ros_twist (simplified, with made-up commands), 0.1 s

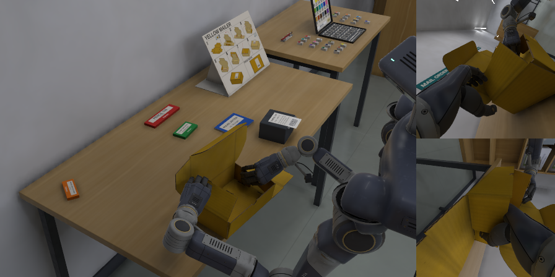R 517 -122 34, 81 1 -58, -1 100 0, 0, tips 15 39 124, 21 51 126, 4 50 125, -12 49 121, -27 48 109. L 558 121 111, 52 -56 -65, 9 79 -61, 63, tips 15 -7 124, 21 -86 125, 4 -86 125, -12 -87 122, -28 -88 109. Base. Camera -26 977 1040, 44 -70 -57, -84 -54 1

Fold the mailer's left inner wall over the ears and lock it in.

right_twist: {linear: {x: 0.000, y: 0.000, z: 0.000}, angular: {x: 0.00, y: 0.00, z: 0.00}}
right_gripper: {position: 0.000}
right_thumb: {thumb_x: 0.000, thumb_y: 0.000, thumb_z: 0.000}
right_index: {index_x: 0.000, index_y: 0.000, index_z: 0.000}
right_middle: {middle_x: 0.000, middle_y: 0.000, middle_z: 0.000}
right_ring: {ring_x: 0.000, ring_y: 0.000, ring_z: 0.000}
right_little: {little_x: 0.000, little_y: 0.000, little_z: 0.000}
left_twist: {linear: {x: -0.011, y: -0.068, z: -0.069}, angular: {x: 0.07, y: -0.08, z: 0.08}}
left_gripper: {position: 0.064}
left_thumb: {thumb_x: 0.000, thumb_y: 0.000, thumb_z: 0.000}
left_index: {index_x: 0.000, index_y: 0.000, index_z: 0.000}
left_middle: {middle_x: 0.000, middle_y: 0.000, middle_z: 0.000}
left_ring: {ring_x: 0.000, ring_y: 0.000, ring_z: 0.000}
left_little: {little_x: 0.000, little_y: 0.000, little_z: 0.000}
cmd_vel: {linear: {x: 0.000, y: 0.000}, angular: {z: 0.00}}
